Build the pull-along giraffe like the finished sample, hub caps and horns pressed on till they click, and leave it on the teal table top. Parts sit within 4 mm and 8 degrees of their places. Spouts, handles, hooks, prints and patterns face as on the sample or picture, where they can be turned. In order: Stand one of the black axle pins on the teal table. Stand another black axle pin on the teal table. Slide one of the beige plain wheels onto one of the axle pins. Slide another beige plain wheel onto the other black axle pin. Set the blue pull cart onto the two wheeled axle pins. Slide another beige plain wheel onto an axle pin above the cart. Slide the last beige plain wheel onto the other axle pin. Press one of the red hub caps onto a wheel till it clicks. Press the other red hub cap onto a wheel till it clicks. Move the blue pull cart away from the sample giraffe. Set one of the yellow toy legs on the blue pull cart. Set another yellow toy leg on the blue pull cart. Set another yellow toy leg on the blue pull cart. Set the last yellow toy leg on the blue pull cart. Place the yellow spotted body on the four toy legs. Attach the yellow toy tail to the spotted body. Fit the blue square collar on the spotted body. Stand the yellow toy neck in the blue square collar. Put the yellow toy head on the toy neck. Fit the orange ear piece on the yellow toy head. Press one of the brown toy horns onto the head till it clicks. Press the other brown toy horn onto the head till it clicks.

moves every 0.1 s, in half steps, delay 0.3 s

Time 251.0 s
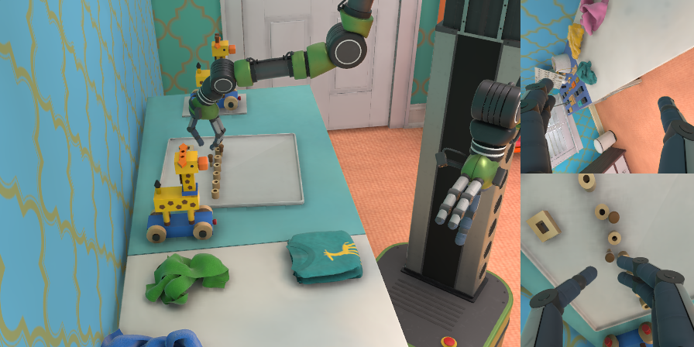C534 R449739639501600499594499466024t500479646i512520646m488520647e548660634 L580680464455566440540575553126t500575645i512426647m488426647e647660553

R504506501
R506514501
R506522501502500502500
R504526499t500504500i500496500m500496500
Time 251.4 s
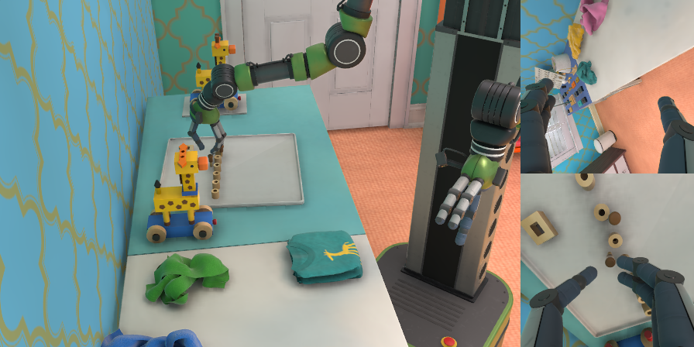C534 R449740639500600500594500466024t500479646i512520646m488520647e548660634 L580680464455566440540575553126t500575645i512426647m488426647e647660553

R502524500t500505500i500495500m500495500
R502518500t500505500m500495500
R502510502t500505500i500495500m500495500
Rt500505500i500495500m500495500
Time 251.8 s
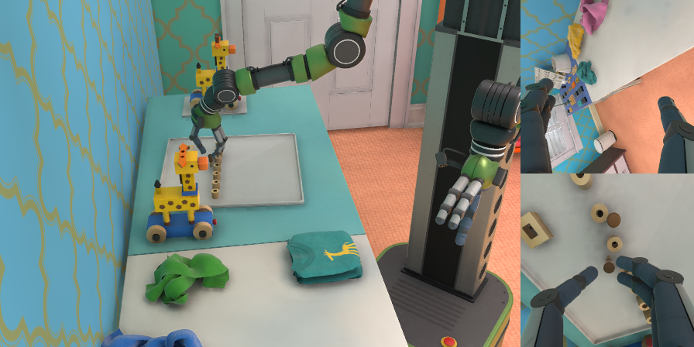C534 R449745639500600501594500466019t500482646i512518647m488518647e547660634 L580680464455566440540575553126t500575645i512426647m488426647e647660553

Rt500505500i500495500m500495500
Rt500505500i500495500m500495500
Rt500501500i500499500m500499500
Rt500504498i500497499m500496498
